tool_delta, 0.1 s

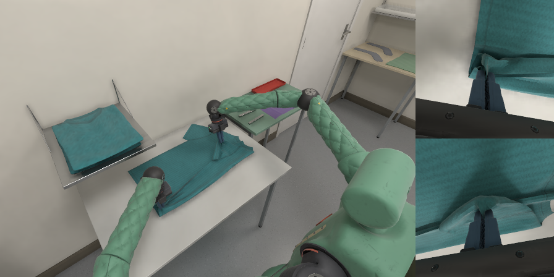R 80 918 998, 21 94 -28, 79 0 61, 3. L -217 939 573, 0 100 -1, 79 0 61, 3. Base. Camera 990, 0 67 74, 100 0 0

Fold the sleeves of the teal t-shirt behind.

R517499503499491500498 L494500505500501500497 B500500500
